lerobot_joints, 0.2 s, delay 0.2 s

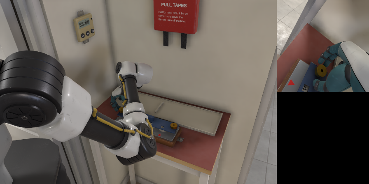R joints 17 29 93 57 -86 -48, 479 -315 930, 0 -1 -100, 59 81 -1, 36, tips 15 21 124, 24 72 125, 6 73 125, -10 41 65, -21 39 59. Torso joints 452. Base. Camera -312 -335 1525, 84 -6 -54, -11 -99 -6
{"j1.pos": 16.9, "j2.pos": 29.1, "j3.pos": 93.4, "j4.pos": 57.3, "j5.pos": -85.5, "j6.pos": -48.4, "grip.pos": 38, "thumb_x.pos": 15.1, "thumb_y.pos": 21.2, "thumb_z.pos": 124.5, "index_x.pos": 24.2, "index_y.pos": 72.2, "index_z.pos": 125.1, "middle_x.pos": 6.4, "middle_y.pos": 72.5, "middle_z.pos": 125.2, "ring_x.pos": -9.5, "ring_y.pos": 40.5, "ring_z.pos": 65.4, "little_x.pos": -21.1, "little_y.pos": 39.4, "little_z.pos": 59.1, "t1.pos": 451.6, "forward.pos": 0.0, "left.pos": 0.0, "turn_left.pos": 0.0}

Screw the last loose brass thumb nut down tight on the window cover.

{"j1.pos": 23.1, "j2.pos": 28.4, "j3.pos": 85.4, "j4.pos": 62.8, "j5.pos": -94.5, "j6.pos": -64.5, "grip.pos": 38, "thumb_x.pos": 14.4, "thumb_y.pos": 21.4, "thumb_z.pos": 124.5, "index_x.pos": 24.2, "index_y.pos": 72.4, "index_z.pos": 125.1, "middle_x.pos": 6.4, "middle_y.pos": 72.9, "middle_z.pos": 125.2, "ring_x.pos": -9.5, "ring_y.pos": 39.7, "ring_z.pos": 66.0, "little_x.pos": -21.2, "little_y.pos": 38.6, "little_z.pos": 59.7, "t1.pos": 451.6, "forward.pos": 0.0, "left.pos": 0.0, "turn_left.pos": 0.0}
